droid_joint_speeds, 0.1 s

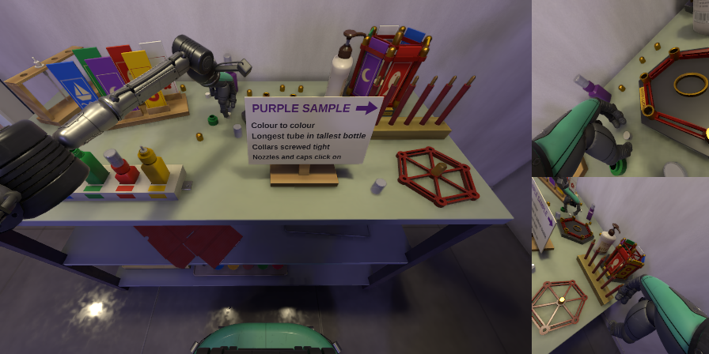R joints 80 65 -22 64 82 -98 -37, 538 -526 1050, -1 0 -100, 87 49 0, 38, tips 15 20 124, 23 73 125, 6 73 125, -10 40 66, -21 39 60. L joints 83 20 -66 57 51 -60 26, 735 115 833, 1 0 -100, -99 17 -1, 33, tips 15 -22 125, 24 -70 126, 6 -71 125, -10 -40 66, -22 -39 59. Torso joints 182. Base. Head 0 40. Camera 171 0 1219, 61 0 -79, 0 -100 0

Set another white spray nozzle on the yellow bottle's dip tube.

[-0.01, 0.01, 0.00, 0.01, 0.01, 0.00, 0.00, 0.60, 0.000, 0.000, 0.000, 0.000, 0.000, 0.000, 0.000, 0.000, 0.000, 0.000, 0.000, 0.000, 0.000, 0.000, 0.000, -0.08, -0.02, -0.01, -0.06, -0.04, 0.10, 0.00, 0.73, 0.001, -0.023, 0.000, 0.000, 0.000, 0.000, 0.000, 0.024, 0.000, 0.000, 0.000, 0.000, 0.000, 0.000, 0.000, 0.000, 0.000, 0.000, 0.00, 0.00, 0.00]
